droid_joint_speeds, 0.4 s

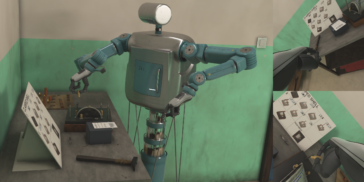R joints 67 25 -62 105 27 -113 81, 525 -150 1030, 0 -5 -100, 88 -47 2, 0, tips 18 35 106, 20 57 108, 6 43 63. L joints 33 97 -49 131 60 -37 33, 379 359 988, 0 0 -100, -95 30 0, 0, tips 33 -78 95, 29 -110 121, 5 -40 64. Torso joints 360. Base. Camera 1724 1169 1535, -76 -59 -26, -63 78 6

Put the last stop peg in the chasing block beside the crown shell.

[0.70, -0.51, -0.95, -0.30, 0.73, -0.10, 0.48, 1.00, 0.000, 0.000, 0.000, 0.000, 0.000, 0.000, 0.000, 0.000, 0.000, 0.01, 0.01, 0.01, 0.01, 0.01, 0.00, 0.00, 1.00, 0.000, 0.000, 0.000, 0.000, 0.000, 0.000, 0.000, 0.000, 0.000, -0.004, 0.000, 0.000, 0.000]
